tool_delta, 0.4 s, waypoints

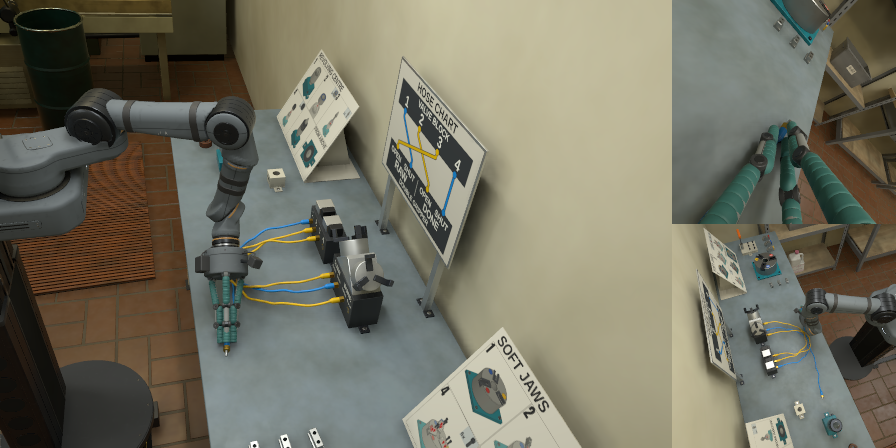R -136 1005 791, 12 60 -79, 9 -80 -59, 16. Base. Camera 1025, 7 63 77, 99 -11 0

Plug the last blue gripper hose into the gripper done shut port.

R502509494501501500484
